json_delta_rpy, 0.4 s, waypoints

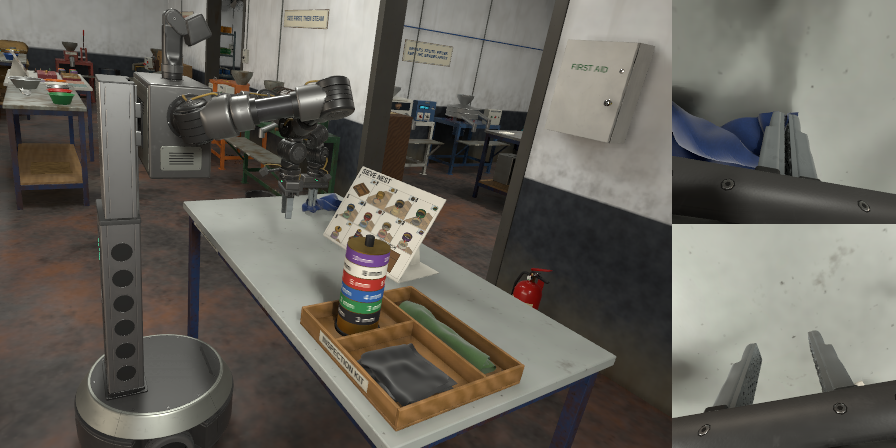R 383 -199 137, 0 0 -100, 17 99 0, 47. L 632 113 55, 0 0 -100, -100 5 0, 3. Base. Camera -228 -1581 654, 47 81 -34, 88 -46 12

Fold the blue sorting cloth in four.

{"right": {"position": {"x": -0.1, "y": -0.2, "z": -0.4}, "rotation": {"roll": -0.1, "pitch": 0.0, "yaw": -0.5}}, "left": {"position": {"x": -19.0, "y": 8.2, "z": 64.5}, "rotation": {"roll": 0.0, "pitch": 0.3, "yaw": 5.2}, "grip": 0.00}, "base": {"forward": -0.3, "left": 0.0, "turn_left": 0.0}}
